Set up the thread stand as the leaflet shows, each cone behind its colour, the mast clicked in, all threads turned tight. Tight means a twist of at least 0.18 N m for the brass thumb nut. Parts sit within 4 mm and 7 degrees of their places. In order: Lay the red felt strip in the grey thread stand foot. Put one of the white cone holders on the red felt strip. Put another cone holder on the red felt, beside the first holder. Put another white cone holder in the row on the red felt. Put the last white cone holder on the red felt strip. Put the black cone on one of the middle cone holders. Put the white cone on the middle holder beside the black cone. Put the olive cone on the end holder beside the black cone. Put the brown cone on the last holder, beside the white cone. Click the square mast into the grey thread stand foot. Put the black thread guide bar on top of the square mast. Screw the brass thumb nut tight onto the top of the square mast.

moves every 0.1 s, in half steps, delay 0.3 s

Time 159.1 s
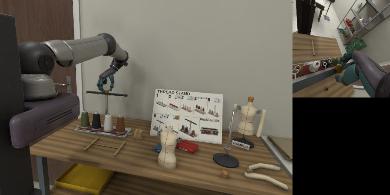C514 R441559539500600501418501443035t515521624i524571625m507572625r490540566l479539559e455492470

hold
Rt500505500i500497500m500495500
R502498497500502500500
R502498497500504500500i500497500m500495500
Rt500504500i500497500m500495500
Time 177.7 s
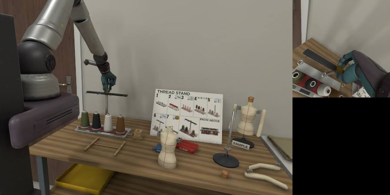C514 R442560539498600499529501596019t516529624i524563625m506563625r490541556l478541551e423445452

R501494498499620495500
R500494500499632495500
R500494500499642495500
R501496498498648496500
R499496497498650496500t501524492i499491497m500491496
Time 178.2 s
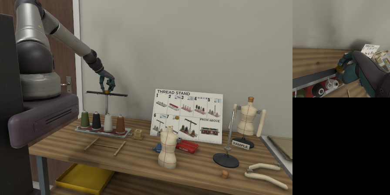C514 R442560539498600500586502552019t516528624i524563625m506562625r490543556l478542551e382462457

R500496496497652498500
R499496495497642498500
R500496493497626498500t505523492
R500496493496590500500
R500496493496552500500t507523492m499488495
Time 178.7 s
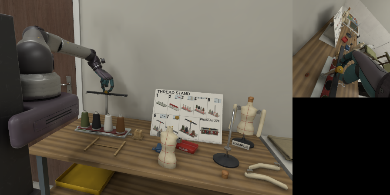C514 R442560540499600502588502453019t512528624i524561625m507563625r490543556l478542551e379489468

hold
hold
hold
hold
R500494496497500501500t503515496i498494498m500493497
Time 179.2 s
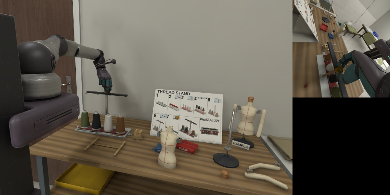C514 R442560539500600501555501416019t514528624i524562625m506563625r490543556l478542551e398496477

R500494496498496499500t501504499i500499499m500498499
R502492497498470499500t500499500i500501500m500502500
R499490497498436499500t500497500i501504500m500504500
R499488497498398499500t500495500i500507501m500507500r500500501l500500501
R498488496498370499500t501494500i500508501m500508500r500498504l500499504e368440432
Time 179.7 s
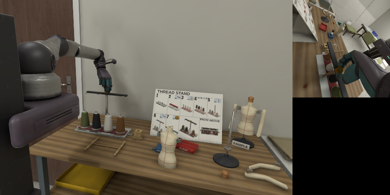C514 R442560539500600501555501416021t514527624i524563625m506564625r490543556l478542551e398496477

R498488496498352499500t501497500m500505500r500499503l500499503e375424417
R498488496499346497500i499503500r500498506l501498505
R500490496500344496500r500500504l501500503
R500496496500344496500r500500504l500500503
R499500495500356496500r500500502l500500502
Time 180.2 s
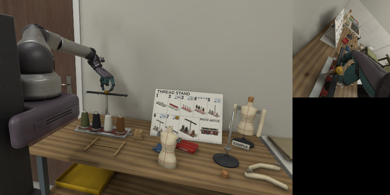C514 R442558540498600501597502477035t515521624i524571626m506572625r490542559l478541554e379487467

R496500495500370496500r500500502
R495500497502382497500r500500502
R494496499501392498500r500500502l501500501
R496492500503400499500e712418474
R496490502503406499500r500499501e712448469
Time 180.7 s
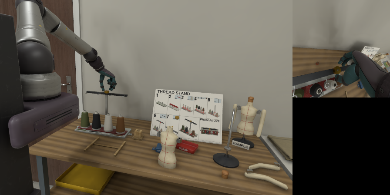C514 R443558539499600499573502569035t515521624i524572625m506572625r490541564l478540558e383460456

R496490502503406499500l500499501e711476468
R498490503503402499500e703502468
R499488502503400502500e691524470
R501490503503388502500e680548476
R499492502502370504500e665574490
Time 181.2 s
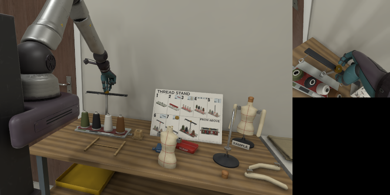C514 R441558539501600498514502599035t515521624i524572625m506572625r490540566l478539559e422444451

R502492501502354504500e635596512
R504494500502346504500
R505500499502344504500
R505506496501344503500
R506512494499352502500
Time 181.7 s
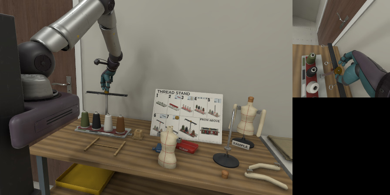C514 R441557539502600499435502576035t515521624i523572625m506572625r490540566l478539560e456453448

R505514491499366502500
R504510493496400502500
R502506492497440501500
hold
hold
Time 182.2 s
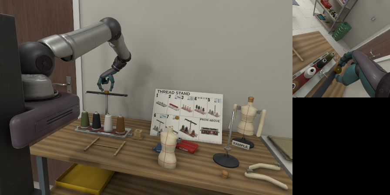C514 R441559540501600501401501485035t515521624i523572625m506572625r490540566l478539560e461477462

hold
hold
R501500498499502502500t500505500i500495500m500495500
hold
R501498498500504500500i500495500m500495500
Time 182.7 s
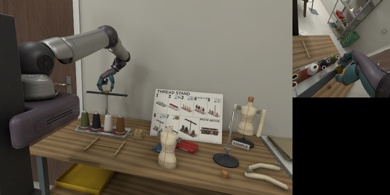C514 R442559539500600500406500467035t515521624i523572625m506572625r490540566l478539560e457485467

R501498498500504500500t500504500i500495500m500495500
R501498498500506500500t500504500i500495500m500495500
R499498497500512500500t500499500i500495500m500495500
R499498497500540500500t500501500i500499500m500499500
R499498497500572500500t501512497i499495498m500495497r500500498l501501499
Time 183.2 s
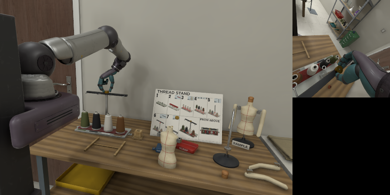C514 R442560539500600500405500469024t515526624i524565625m506566626r490540566l478539560e457485467

R501498498500600500500t502523493i499491497m500491496r500500497l501500497
R502498497500612500500t504529490i498487496m500488495l501501497
R499498497502616501500t504527490r500500497
R499498497502618501500t504527490i497486495m499487495r500500497l501501498
R499498497502618501500l500500498
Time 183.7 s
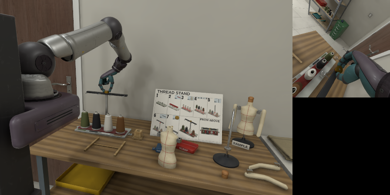C514 R442560539500600499400500509019t514528624i524563625m506563625r490540564l479539558e462477461

R499498497500618500500r500500497l500500498
R501498498501618498500
R501498498501614498500t505527490r500501497l500501498
R501498498501602498500
R501498498501588498500
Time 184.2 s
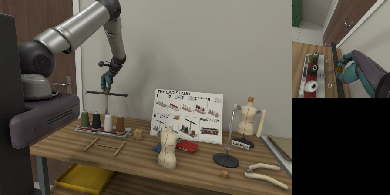C514 R442560539499600499438500579018t514529624i524563625m506563625r490540560l479540555e462458449

R501498498501576498500r500501498l500501498
R501498498501570498500
R501498498501568498500
R501498498501568498500m500488495r500501499
R501498498501568498500
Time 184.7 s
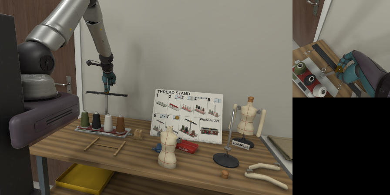C514 R442560539499600499500501600018t515529624i524563625m506563625r490541557l478541552e440446449

R501498498499568497500
R500498500498566499500e302578523
R500498500499566497500
R500496500499566497500
R500496500499568497500
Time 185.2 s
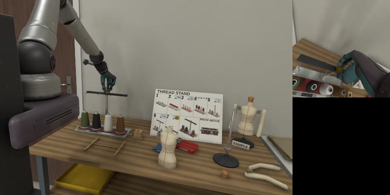C514 R442560539499600500546501589019t515529624i524563625m506563625r490542556l478542551e406448454

R500496500499568497500
R500496500501568498500
R501496498501568498500
R501496498498568499500
R501496498498568499500
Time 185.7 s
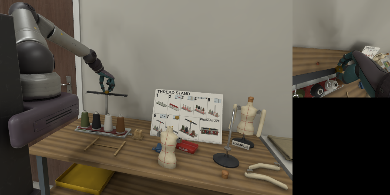C514 R442560539499600500581501559019t515529624i524563625m506562625r490542556l478542551e375468457

R504496498498568499500
R502496497498568499500
R503496495498566499500
R503496495498548499500t510527490r499501499
R503498495498528499500
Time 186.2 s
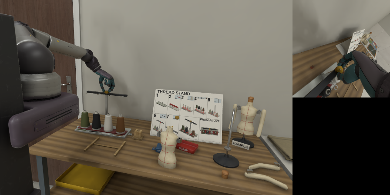C514 R442560540500600501599500516018t511529624i524562625m506564625r490542556l478542551e367486460

Rt513527490m499486493
hold
hold
hold
R503496495499524502500t514528490m499486494
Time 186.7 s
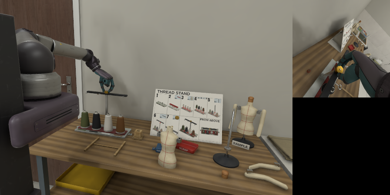C514 R442560540500600501600500490018t510529624i524562625m506564625r489543556l478542551e369492463

R503496495499548502500
R503496495499566502500e553536539
R503496495497570501500
R501496494497554501500t516528489
hold
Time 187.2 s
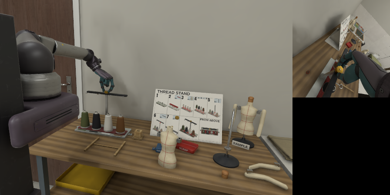C514 R442560540500600501597500476019t510529624i524561625m506564625r489543556l478542551e371493465

hold
hold
hold
hold
R502502497500524500500
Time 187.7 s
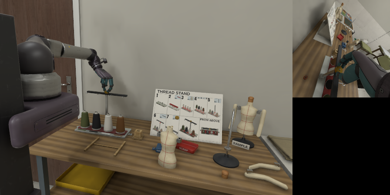C514 R442559539500600500587500451018t516529624i524562625m506563625r489543556l478542551e379498470

R502502497500548500500t508521493i498488496m500490496
R502506497500566500500t498516495i499492498m500490496r500500501
R502508497499570502500t499517494l501500501
R500508496499554502500t500519494m499489496
Rt503520492i498493497m499488495
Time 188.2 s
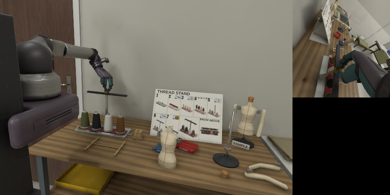C514 R442558539500600501579500439011t518534623i523558624m506562625r489543556l478542551e383498472

hold
Rt505522491i499493497
hold
hold
R498506496t505519493i498496498m500491496
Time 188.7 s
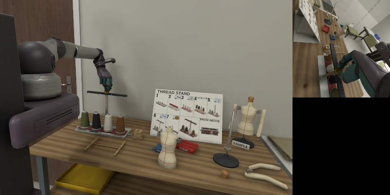C514 R443558539501600501559500419010t512533623i523556624m506562625r490543557l478542552e395500476

Rt503502499i500508501m500503499r500500502l500500501
Rt502483502i500523502m500517501r500498506l501498505
Rt502475502i501525502m500522501r500498508l501498507
Rt502471502i500524501m500520501
R498502499t502472500i500510500m500509500r500499503l500499503
R501478498t500492499r500500502
R501452494500496500500t499501500
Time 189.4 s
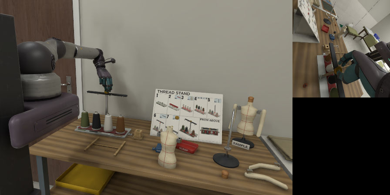C514 R442558539500600500558500419031t514528623i524575626m506575625r490541562l479540556e395500476

R498436480500480500500t499505500r500500501
R494432464500462500500e414456465
R488438442500446500500
R485446423500436500500t500501500
R485458412500432500500
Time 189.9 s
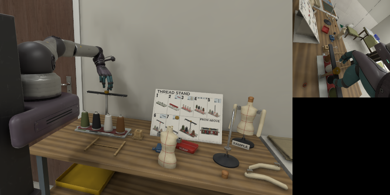C514 R442554539500600500561500421062t515507624i524585626m506584625r490541566l478539559e393497476

R487468406499430497500
R487476401499428497500e391440390
R486478403499430497500e407440388
R487478408498436499500
R490478419498446499500
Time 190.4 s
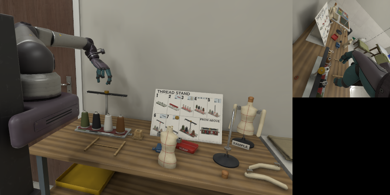C514 R439544525499600501588501452060t515509624i524585626m506584625r490540566l478539559e368485460

R495484443498464499500
hold
hold
hold
hold
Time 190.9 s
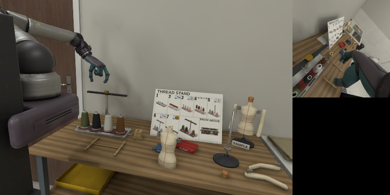C514 R437539509499600500600501492060t515509624i524585626m506584625r490540566l478539559e354472440

hold
hold
hold
hold
hold
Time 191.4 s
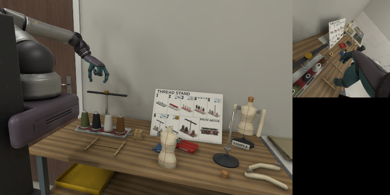C514 R436539507500600499600500495060t515509624i524585626m506584625r490540566l478539559e354471438

hold
hold
hold
hold
hold
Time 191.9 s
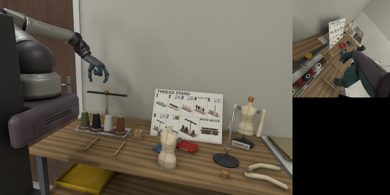C514 R436539507500600499600500495060t515509624i524585626m506584625r490540566l478539559e354471438

done
